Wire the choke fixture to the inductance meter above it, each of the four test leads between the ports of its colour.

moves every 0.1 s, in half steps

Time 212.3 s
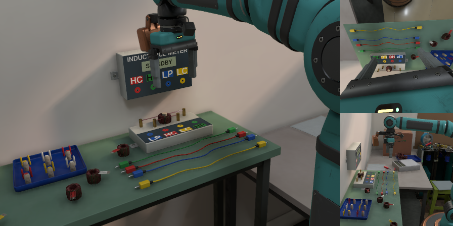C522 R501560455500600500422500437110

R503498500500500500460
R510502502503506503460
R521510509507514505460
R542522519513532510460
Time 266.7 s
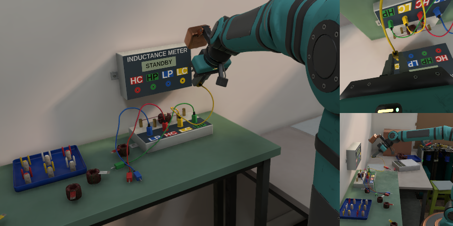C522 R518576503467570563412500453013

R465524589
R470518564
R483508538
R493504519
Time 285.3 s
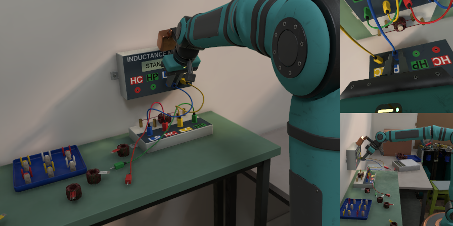C522 R498578512470577556412500453013

hold
hold
hold
hold
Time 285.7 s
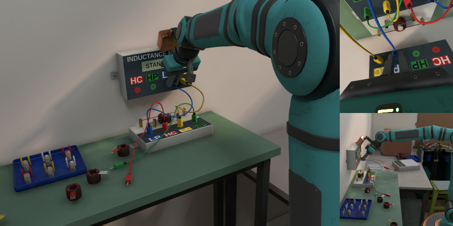C522 R498578512469577556412500452013

R500502503
R501500502
R502500499
hold
R503502497499502498500
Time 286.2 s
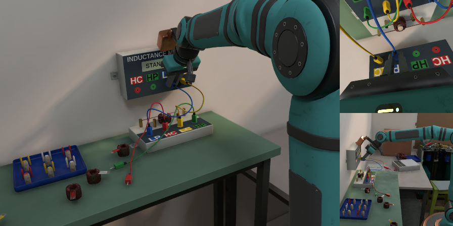C522 R498578512469577556412500453013

R505504496
R505504496
R505504496
hold
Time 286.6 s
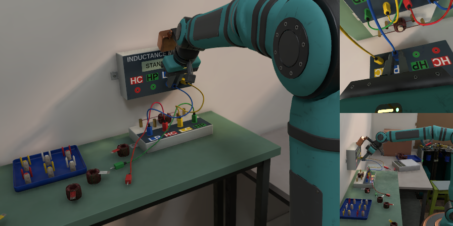C522 R498578511470577556412500453013

hold
hold
R503502500499500498500
R501502502
hold
R501502504
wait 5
R501504502
R500502503
hold
R501500502
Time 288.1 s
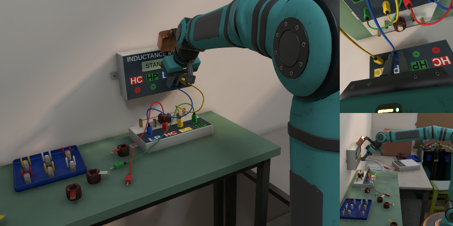C522 R498578511470576557412500453013

R503502503
R503502503496500498500
R503504503
R501502504
hold
R501500507497502500500
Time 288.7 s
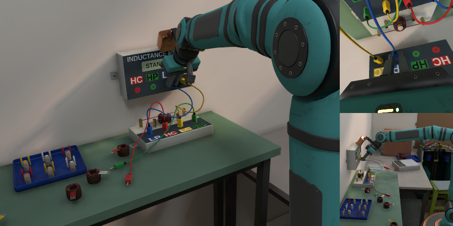C522 R498578512470577557412500453013

R499500508500500500500
R499500508503500500500
R498500510
R498500510506498500500
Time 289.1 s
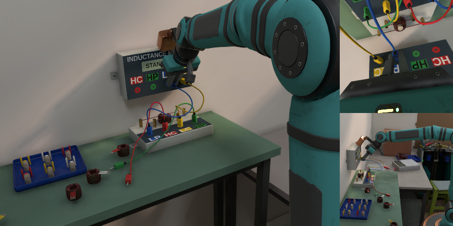C522 R498578512470577556412500453013

R496500511503498500500
R498500513502498499500
R496502514499498498500
R498502513497500497500
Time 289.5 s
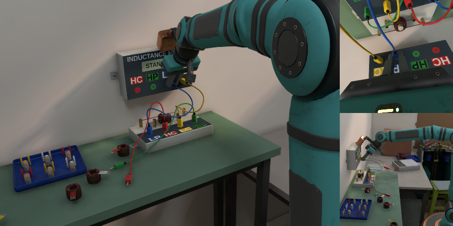C522 R498578512469577556412500452013

R496502511495500497500
R496502511493500495500
R495504512
R495506512496498498500
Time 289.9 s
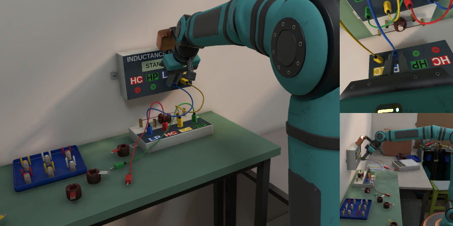C522 R498578512470578555413500451013

R498506510
R500506506
hold
R500506503
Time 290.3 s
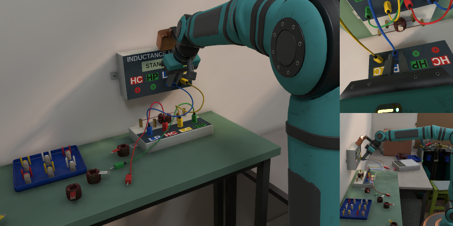C522 R498578512469578554413500450013

hold
hold
R500506503
hold
hold
R501506502
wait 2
R501506504
R503510503
R503512503
R503514503
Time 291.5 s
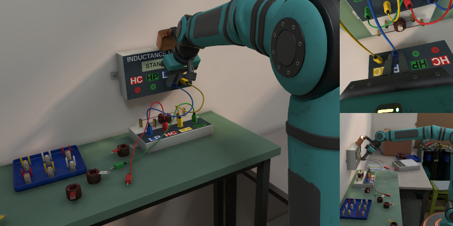C522 R498578512469578554413500450013

hold
R501510504496500498500
R501506504
R501502504494500500500
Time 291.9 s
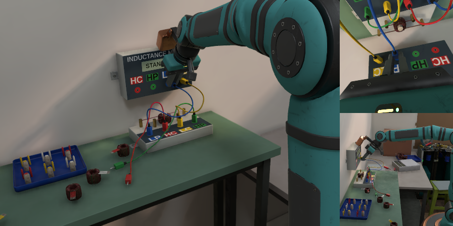C522 R498578512469578554413500450013

R500498503496500501500
R500494503
R500492503
R500490503499502498500
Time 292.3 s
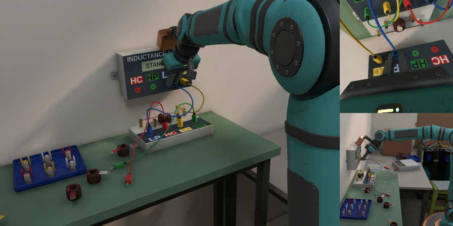C522 R498577512469579552413498450013

R503494503502502496500
R503500503505500493500
hold
R503502503505500496500
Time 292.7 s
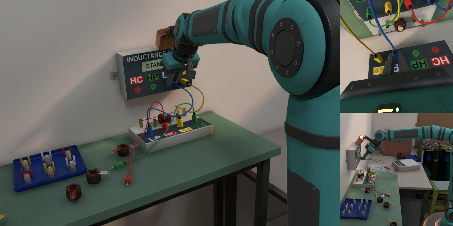C522 R498577512471579553413502451013

R503502503505500496500
hold
R501500504
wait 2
R500502503
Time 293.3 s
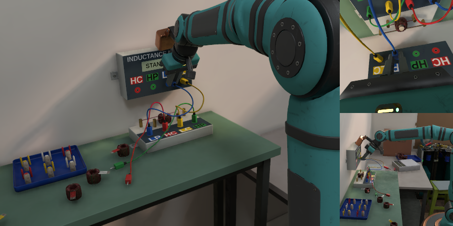C522 R498577512472579555413503451013

R498502501500500500500
hold
R497502500
R496500501
hold
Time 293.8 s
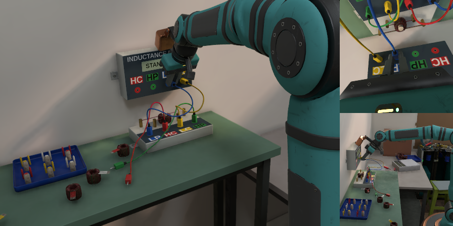C522 R498577511472579555413503451013

R498498501
R500496503
R503494503
hold
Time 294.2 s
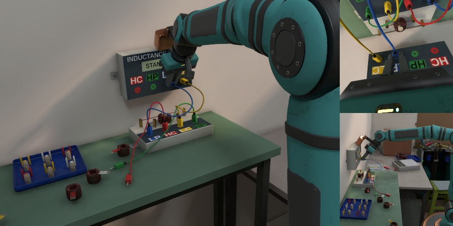C522 R497577511472579554413503451013

R504494505
R505494506
R508494506
hold
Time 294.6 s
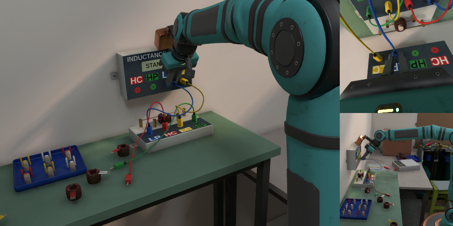C522 R498577512472580554413503450013

R508496506
R507500505
hold
R504504505
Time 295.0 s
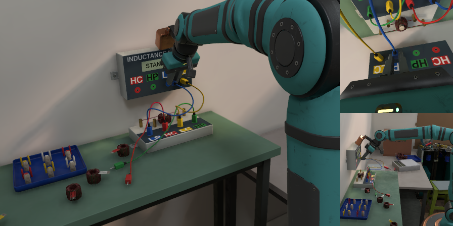C522 R498577512472579554413503450013

hold
R503504503
R500504503
R500504503
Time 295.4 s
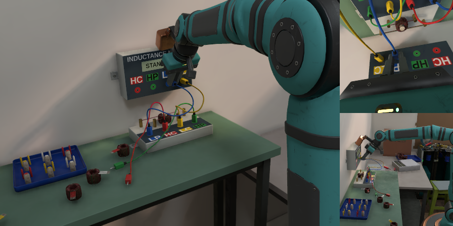C522 R498577512472579554413503451013

R498504501
R498506501
R496506501
R496506501
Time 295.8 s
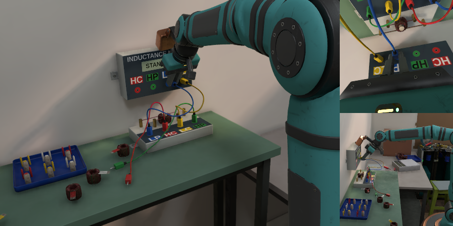C522 R498577512471579555413503451013

R494506500
hold
R496504501
R496504501
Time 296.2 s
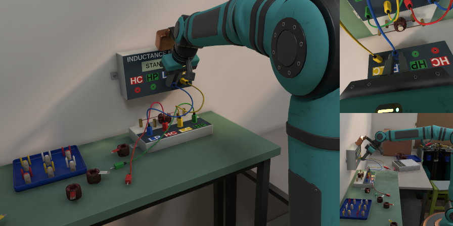C522 R497577511471578555413502451013

hold
R497502500
R498500501
R498498501
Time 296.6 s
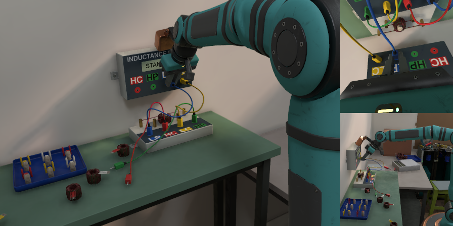C522 R497577511471578555413502451013

R500498503
R501496504
R503494503
R504494505
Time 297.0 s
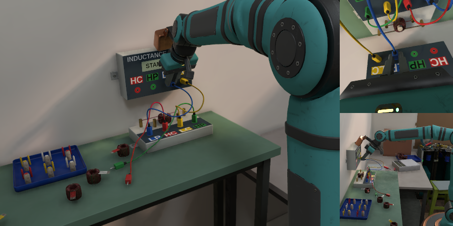C522 R497577511472579554413503451013

R505492503
R503498503
R503500503503500500500
R500502503503500497500
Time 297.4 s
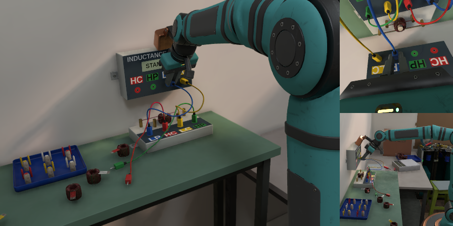C522 R497577511472579554413503451013

hold
R501500504
R502498506502500499500
R504494505
R505494506
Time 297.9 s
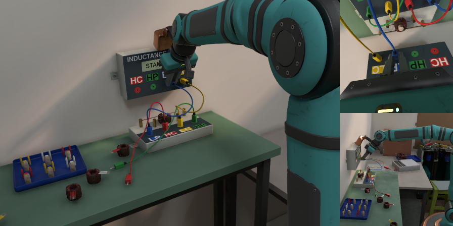C522 R497577511473580554413505450013

R508494506
R504496505
R500498503503500500500
R498498501504500499500
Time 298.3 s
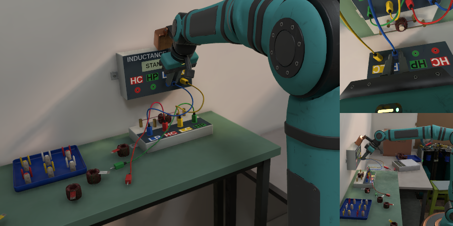C522 R498577511474580555413505451013

hold
R500498503503500497500
R503498503
R504498505
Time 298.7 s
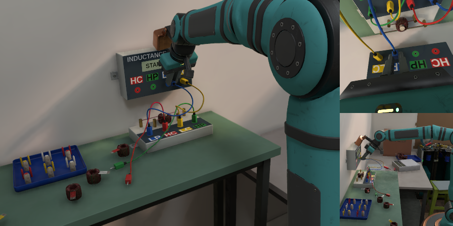C522 R498577511475580555413507451013

R505496506503500500500
R508496506
R509498508
hold
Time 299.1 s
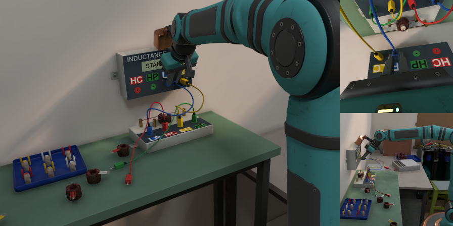C522 R498576512475580555413507451013

hold
R505500506
R504502505
R504504505
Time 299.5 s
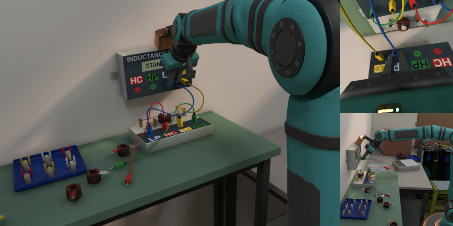C522 R499577512475579556413508451013

hold
R501504504
R501506504
R500506503
R500508503
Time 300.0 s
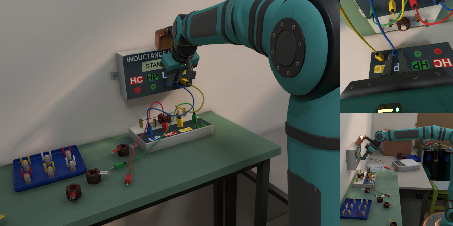C522 R499577512475579556413508451013

R498510501
R498512501
R497512503
R497510503
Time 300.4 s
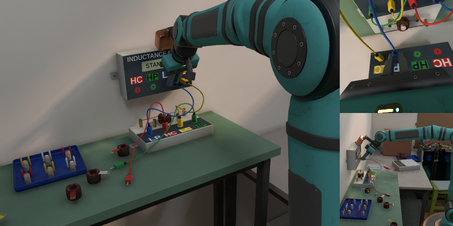C522 R499577512474578557413507451013

R498506501497498500500
R500502503494498502500
R500498503494498505500
R501496504492500506500
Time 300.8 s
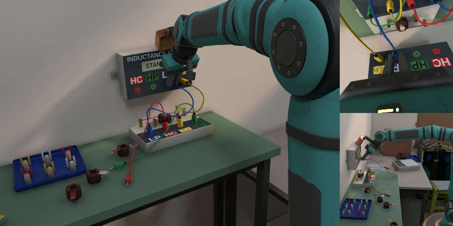C522 R498577512473579556413505451013

R501492504494500508500
R503492503497500505500
R503494503501500502500
R503498503504500499500
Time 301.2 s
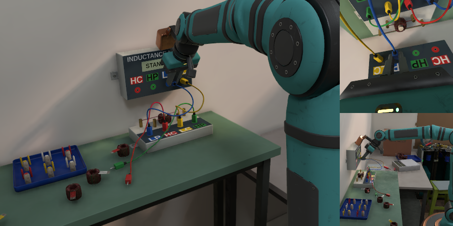C522 R498577512471580553413501450013

R500500503505500496500
hold
R501500502503500497500
R503500503503500497500
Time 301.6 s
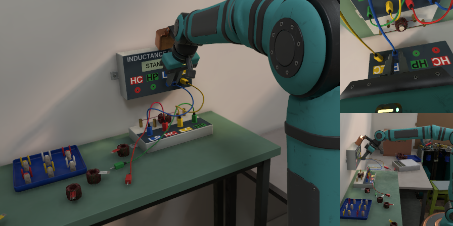C522 R498577512472580554413503451013

R503500503503500497500
R504498505505500496500
R501498504
R500500503
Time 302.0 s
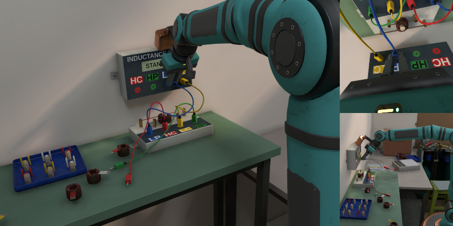C522 R498577512474579555413506450013

R498500501
R497498500
R496498501500500500500
R496498501
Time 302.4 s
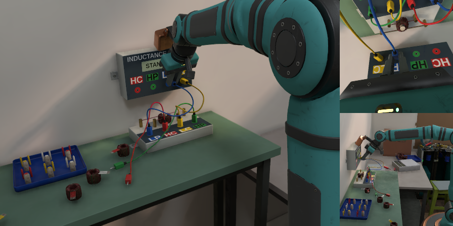C522 R498577512474579556413506451013

R496498501
R497498500
R497496500
R496496501
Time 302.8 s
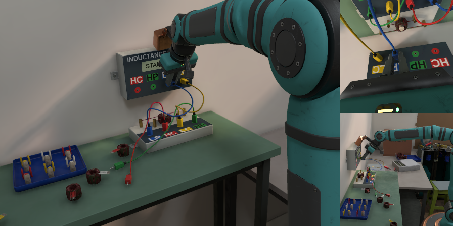C522 R497577511475579555413506451013

hold
R498494501
R500492503
hold
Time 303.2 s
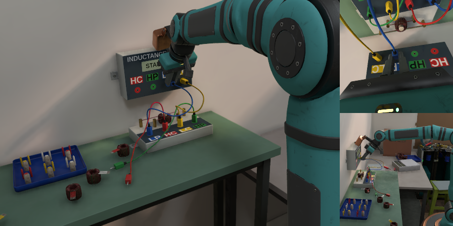C522 R497576511475580555413506451013

R500492503
hold
hold
hold
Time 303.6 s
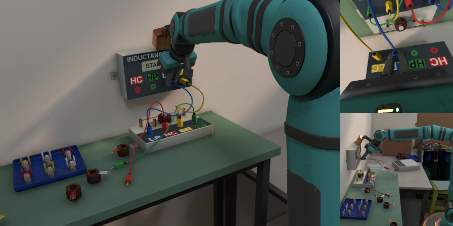C522 R497576511475580555413506451013

R505496496505500506500
R506498492510502512500
R511504491513502515500
R511510491513504515500
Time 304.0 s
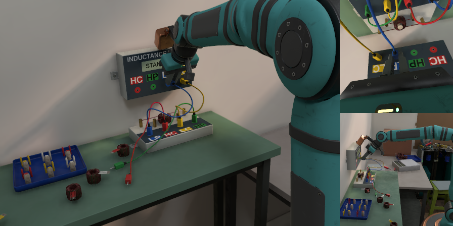C522 R497576510471576559413504452013

R510516497510504515500
R508516501509504514500
R508512501
R506506500504500505500
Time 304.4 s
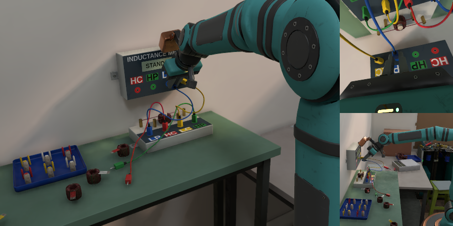C522 R498579510467571563412500453013

hold
hold
R503498500
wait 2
R503500503
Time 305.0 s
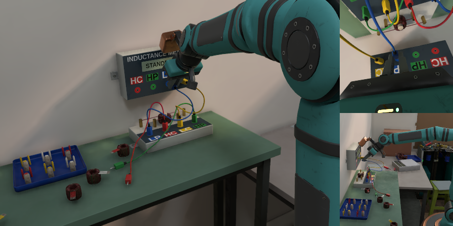C522 R498579510467570563412500453013

R500500506
R498500507497500500500
R498498507
R500498506
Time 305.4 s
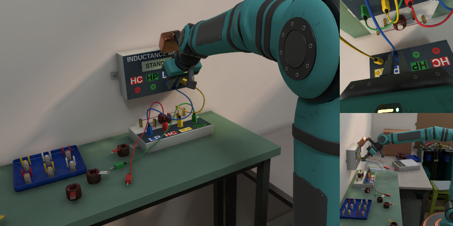C522 R498579511467571562412500453013

R501498507
R499498508
R499498508
R498498510
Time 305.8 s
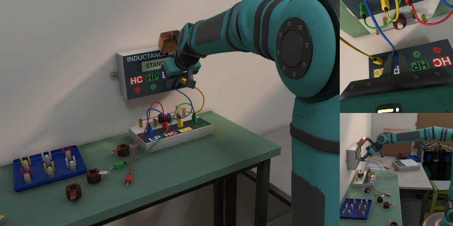C522 R497579512467572562412500453013

hold
R500498506
hold
hold
R503496500502502499500
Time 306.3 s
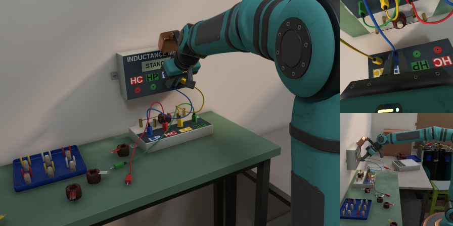C522 R497579513466571562412500453013

R504496499
hold
hold
R504496499504500502509
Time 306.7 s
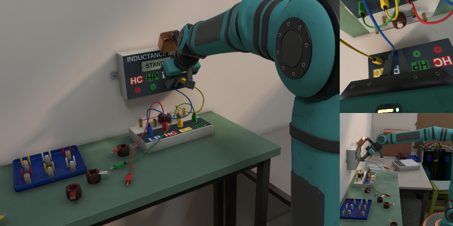C522 R497579513467571562412500453013

R504494499507500502500
R504494499510500505500
R504492499511500507509
R504490499511500507500
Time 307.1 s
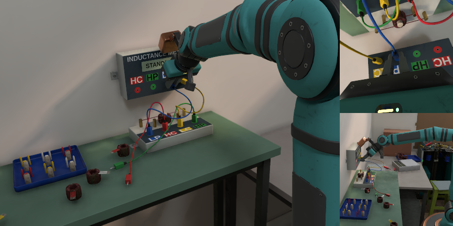C522 R497579513465568565412500453015

R503490500514500507509
R503490500514500507500
R503492500512502505500
R504494499508502504500
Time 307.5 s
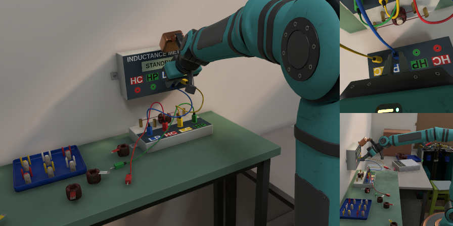C522 R497579513464563569412500453015

hold
hold
hold
R504496499501500502500
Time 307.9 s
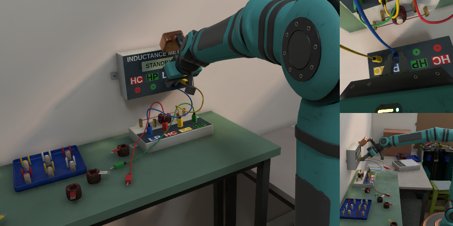C522 R497578513464562570412500453015

R504496499501500502490
hold
R503496500500500500500
hold
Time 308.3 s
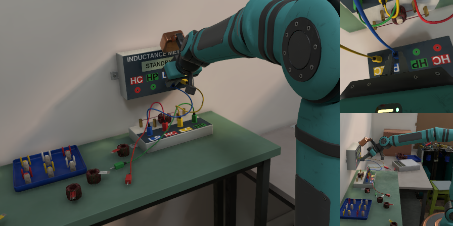C522 R497578513463562570412500453013

hold
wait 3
R498498507
R496498514504500502500
R493498519505500503500
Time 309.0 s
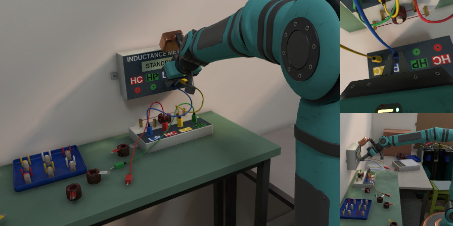C522 R497578514463562570412500453013

R491498521
R494498518
R496498514
hold
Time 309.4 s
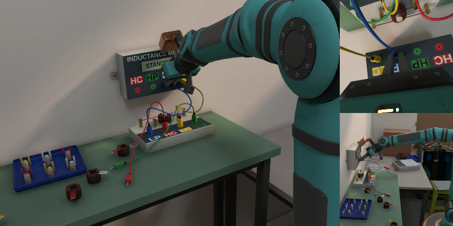C522 R496578515463562570412500453013

hold
R501498504503500500500
R505496496500500500500
R506496495
hold
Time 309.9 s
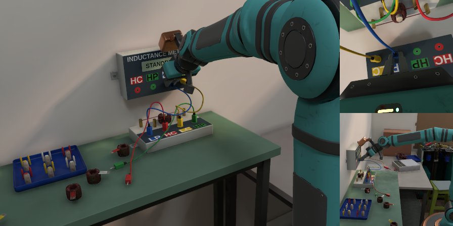C522 R496578515463562570412500453013

hold
hold
R505496496500500500510
R505496496500500500509
